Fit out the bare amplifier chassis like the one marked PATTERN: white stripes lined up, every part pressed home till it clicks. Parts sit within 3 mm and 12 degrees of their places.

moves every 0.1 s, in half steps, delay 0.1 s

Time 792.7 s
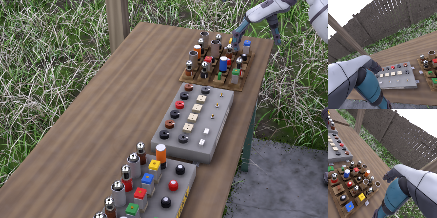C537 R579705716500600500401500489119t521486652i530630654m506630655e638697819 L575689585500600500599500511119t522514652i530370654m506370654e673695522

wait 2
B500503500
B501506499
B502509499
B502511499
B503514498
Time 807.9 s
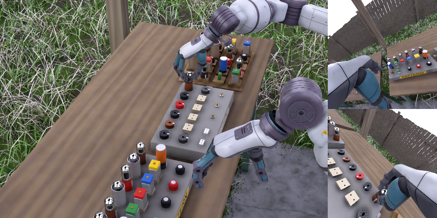C537 R521742619496600498400496494017t521541652i534578654m508579653e631715700 L536688431500600500600500500119t522514652i530370654m506370654e650699400

R499498502
R500494500
hold
hold
R500496500
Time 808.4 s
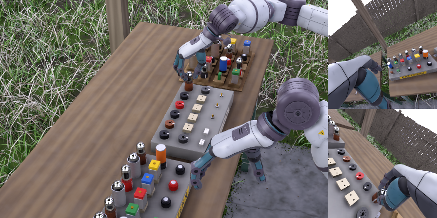C537 R521742620497600498400497493017t522541652i534578654m508579654e630714699 L535689431500600500600500500119t522514652i530370654m506370654e650699400

Rt503528489i498486495m500486494
R500498500t501510497i499495498m500495498
Rt500499500i500501500m500501500
R500500500
R500498500
R500486500t500500499i500501500m500501500
R500468500t500498500i500503500m500503500
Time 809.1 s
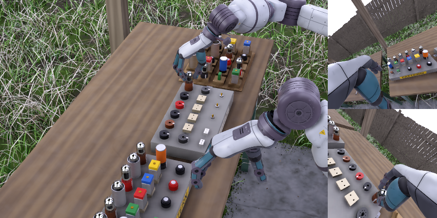C537 R521741620497600498400497494022t522538652i534580654m508581654e630714699 L535689431500600500600500500119t522514652i530370654m506370654e650699400

R502442501t500492500i499508500m500507500
R506428506500502500500t500487500i499510500m500510500e494462494
R527434528500512500500t500490500m501507500
R551452555500524500500t500495501i500502500m501502500
R565474573501530498500
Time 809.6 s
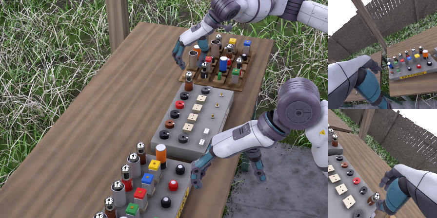C537 R524726623497600498400497499044t522526652i533591654m509591654e633707702 L535689431500600500600500500119t522514652i530370654m506370654e650699400

R572486577501532498500
R572498577501534498500
R572502577499534497500
R572506577499534497500
R574508579499534497500
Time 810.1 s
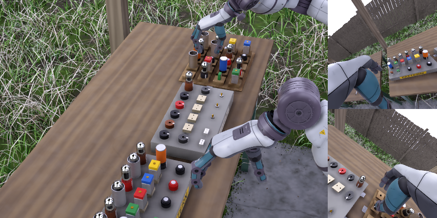C537 R543724643497600499404498529044t522525653i534590654m509590654e651707714 L535689431500600500600500500119t522514652i530370654m506370654e650699400

R574512579502534497500
R572514577502534497500
R570518576499534497500
R571522575499532497500
R571528575500532496500
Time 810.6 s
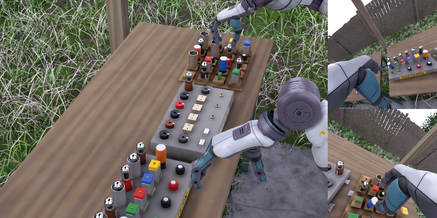C537 R562727663498600499417499556044t522525653i534590654m509590654e670708722 L535689431500600500600500500119t522514652i530370654m506370654e650699400

R570532574502532497500
R568540573501532498500
R564548568501530498500
R551558555499524497500
R537564539499516497500
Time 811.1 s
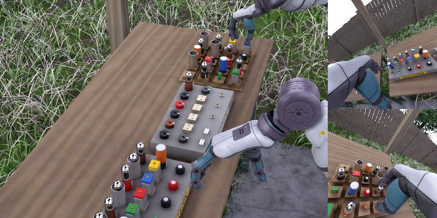C537 R580738681499600499436500577044t522525653i534590654m509590654e690710727 L535689431500600500600500500119t522514652i530370654m506370654e650699400

R520564522501510498500
R506556506
R500540500
R500528500
R500514500
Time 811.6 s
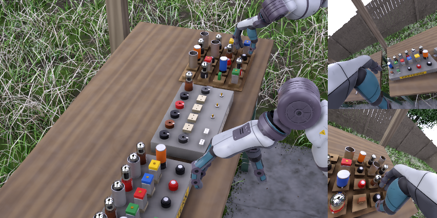C537 R584751685500600500441500581044t522525653i534590654m509590654e695711728 L535689431500600500600500500119t522514652i530370654m506370654e650699400

hold
hold
hold
R499514497t500505500i500498500m500497500
R501526498t500508500i500495500m500494500
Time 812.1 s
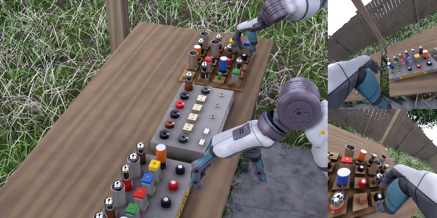C537 R584753685500600500441500581042t522526653i534589654m509589654e695711728 L535689431500600500600500500119t522514652i530370654m506370654e650699400

R500530500t500511500i500492500m500491500
R500522500t500511500i500490500m500490500
R501514498t500510500i500489500m500490500
R500506500t500503500i500496500m500495500
R500502500t500498500i500496500m500501500
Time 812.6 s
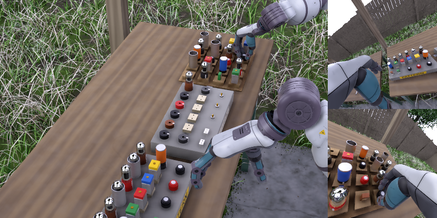C537 R584758685500600500441500581017t522539654i534576654m509577655e696711728 L535689431500600500600500500119t522514652i530370654m506370654e650699400

Rt500504499i500499500m500498499
Rt500508498i499498500m500496499
Rt500507498
Ri500498499
R500500500m500495498
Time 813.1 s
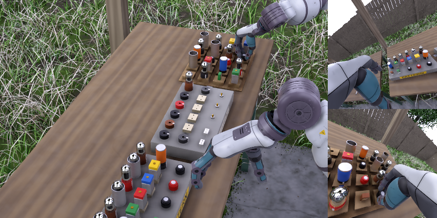C537 R584758685500600500441500581015t522540653i533575654m509577655e696711728 L535689431500600500600500500119t522514652i530370654m506370654e650699400

R500490500
R500476500t500506499
R498450499t500507498m499495498
R496430491t500508498i499497499
R487418468m499494498
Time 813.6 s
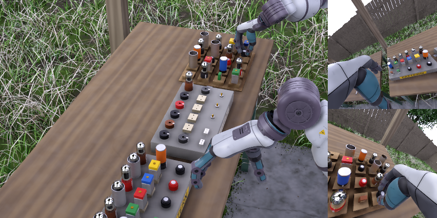C537 R584749684499600500441500581014t522541653i534575654m509577655e694711728 L535689431500600500600500500119t522514652i530370654m506370654e650699400

R475420442t500509498i499496499
R464436417t500510497m500493497e398486479 Le498500499
R459456402t500511497i499496499e385480469
R456472395t500512497i499495499m500492497
R458486394
